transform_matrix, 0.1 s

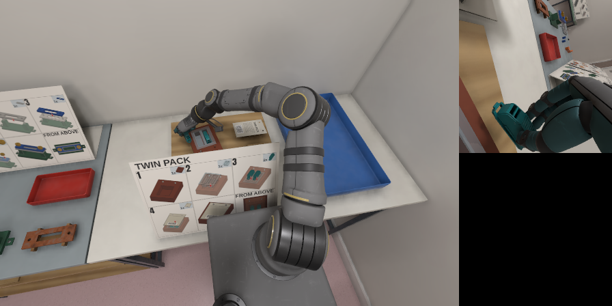R 533 237 101, 39 19 -90, -31 95 7, 12, tips 12 26 105, 18 50 106, 4 51 105. Base. Head -10 57. Camera 8 147 731, 53 -9 -84, -17 -99 0
matrix: -0.870 -0.307 0.386 0.533 -0.252 0.950 0.187 0.237 -0.423 0.065 -0.904 0.101; gripper: 0.012; thumb: 0.012 0.026 0.105; index: 0.018 0.050 0.106; middle: 0.004 0.051 0.105
base: 0.000 0.000 0.000
head: -0.170 1.001

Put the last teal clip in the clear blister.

matrix: -0.876 -0.234 0.421 0.536 -0.150 0.963 0.223 0.193 -0.458 0.132 -0.879 0.096; gripper: 0.000; thumb: 0.013 0.037 0.102; index: 0.017 0.042 0.104; middle: 0.004 0.049 0.104
head: -0.169 0.999
